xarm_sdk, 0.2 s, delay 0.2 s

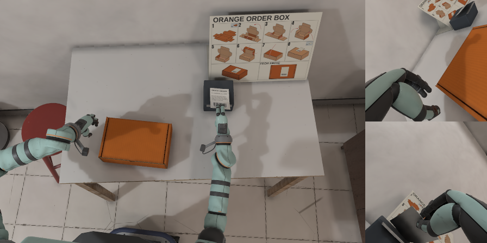R 689 -314 120, 90 9 -42, 42 4 91, 0, tips 13 33 104, 18 43 105, 4 42 105. L 539 143 156, 5 -1 -100, -97 25 -5, 28, tips 13 -19 105, 18 -59 105, 3 -59 105. Base. Camera 186 -262 1326, 34 6 -94, 12 -99 -3
right.set_servo_cartesian([689.2, -313.9, 119.7, 115.1, 0.0, 95.7])
right.set_gripper_position(0)
right.move_thumb(12.9, 33.2, 103.5)
right.move_index(18.0, 43.2, 104.7)
right.move_middle(4.1, 41.8, 104.8)
left.set_servo_cartesian([539.0, 142.6, 155.6, -177.1, -0.1, -104.5])
left.set_gripper_position(291)
left.move_thumb(12.7, -19.2, 104.5)
left.move_index(17.8, -59.3, 105.5)
left.move_middle(3.2, -59.4, 105.4)
base.move(0.0, 0.0, 0.0)

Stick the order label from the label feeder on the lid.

right.set_servo_cartesian([662.2, -287.2, 183.0, 115.1, 0.7, 95.6])
right.set_gripper_position(1)
right.move_thumb(13.6, 38.8, 101.6)
right.move_index(17.2, 40.7, 103.5)
right.move_middle(3.5, 39.3, 103.6)
left.set_servo_cartesian([538.8, 142.4, 155.7, -177.1, -0.1, -104.5])
left.set_gripper_position(294)
left.move_thumb(12.7, -19.6, 104.8)
left.move_index(17.7, -59.5, 105.5)
left.move_middle(3.2, -59.3, 105.7)
